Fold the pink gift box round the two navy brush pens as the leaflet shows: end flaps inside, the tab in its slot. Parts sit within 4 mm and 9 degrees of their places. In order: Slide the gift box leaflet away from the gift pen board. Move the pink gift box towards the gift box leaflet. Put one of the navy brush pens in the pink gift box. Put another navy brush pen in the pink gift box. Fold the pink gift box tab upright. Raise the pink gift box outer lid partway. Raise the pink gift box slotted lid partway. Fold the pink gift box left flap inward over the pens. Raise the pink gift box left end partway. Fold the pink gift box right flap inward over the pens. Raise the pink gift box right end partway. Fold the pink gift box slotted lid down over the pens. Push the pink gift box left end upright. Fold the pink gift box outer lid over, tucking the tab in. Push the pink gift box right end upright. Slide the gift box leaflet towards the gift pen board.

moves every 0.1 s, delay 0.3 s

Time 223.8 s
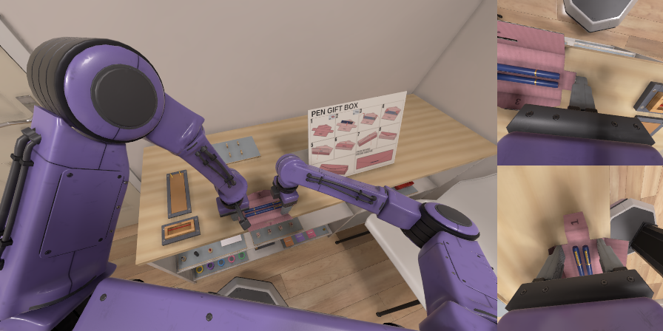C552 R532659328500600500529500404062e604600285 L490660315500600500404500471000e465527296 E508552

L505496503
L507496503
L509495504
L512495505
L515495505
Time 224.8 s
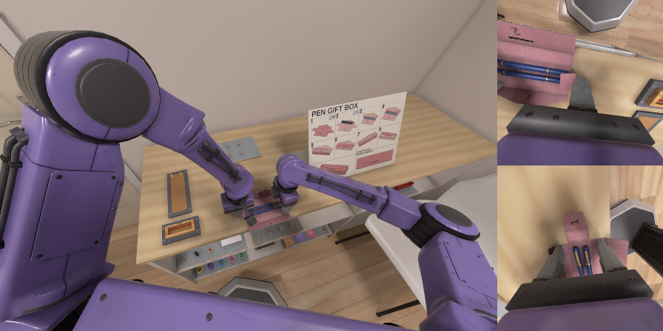C552 R533659328500600500529500404062e605600285 L494656317499600500404499471000e465525294 E508552

hold
hold
hold
hold
hold
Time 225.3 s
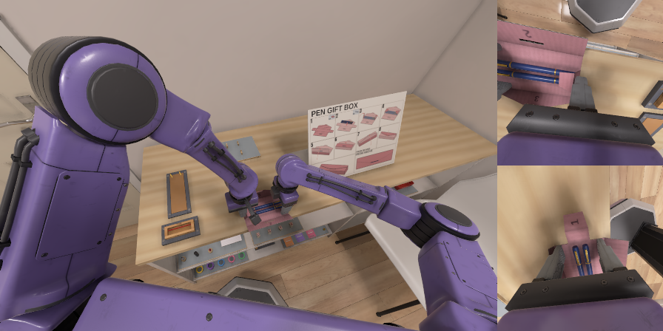C552 R532659328500600500529500404062e604600285 L497656317500600500404500471000e466527295 E508552

L494499499
L488497497
L483494496
R500505499 L484493499
R501497499 L486492512
R503489500 L490494526
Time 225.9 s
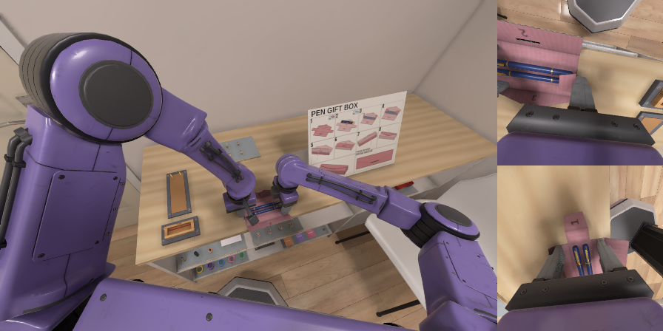C552 R532659328500600500529500404062e604600285 L494655317500600500404500472000e465526294 E508552

R515483504 L503495532
R528482509e517490490 L517498529
R541489512e522494484 L531502521e511515512
R546496514e522497482 L538506514501500500500
R540505512e517501484 L534509507503500501500
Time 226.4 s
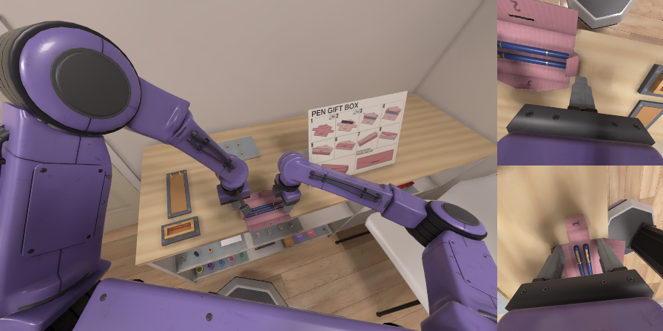C552 R535656328500600500529500404062e606598284 L491653323500600500404500471000e459525295 E508552

R530511509 L524510503505500501500
R516510505 L513507500505500501500
R508506502 L505504499
hold
hold
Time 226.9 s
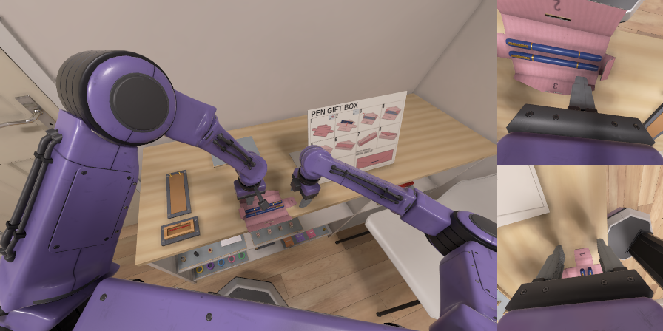C552 R550656333500600500529500404062e613597278 L503655328499600503404499471000e466530297 E508552

hold
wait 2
L500499500
hold
L500499500
hold
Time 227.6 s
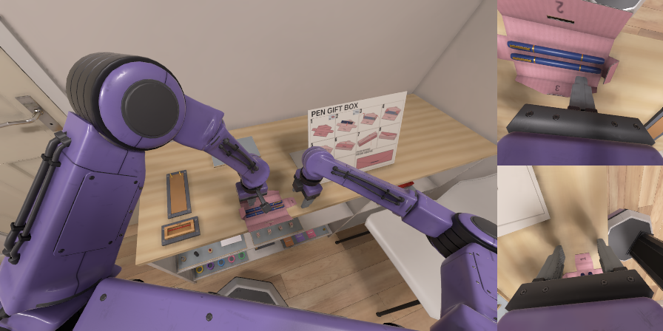C552 R551657333500600500529500404062e614597277 L504656328498600505404500471000e470531296 E508552

hold
R500500500500500500460 L500500499500500500530
R500500500500500500460
R500500500500500500460
R500500500500500500471 L500500500
hold
